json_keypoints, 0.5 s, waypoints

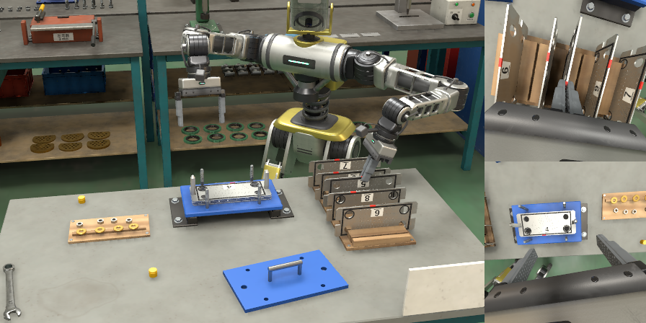R 608 -74 265, 22 17 -96, 74 -67 5, 110. L 440 366 123, 21 -26 -94, -78 -62 0, 3. Base. Camera 2046 847 1002, -78 -43 -45, -48 88 1
{"right": {"points": [581.9, -94.7, 380.0, 560.0, -30.8, 261.4, 656.5, -117.6, 268.1]}, "left": {"points": [415.2, 397.4, 235.9, 431.1, 358.4, 123.0, 449.3, 372.9, 122.9]}, "base": [0.0, 0.0, 0.000]}

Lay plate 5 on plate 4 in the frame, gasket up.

{"right": {"points": [581.7, -94.8, 380.1, 559.9, -30.9, 261.5, 656.4, -117.7, 268.2]}, "left": {"points": [416.1, 361.2, 313.7, 443.3, 331.0, 200.4, 458.9, 343.4, 202.5]}, "base": [-0.2, 0.0, 0.000]}
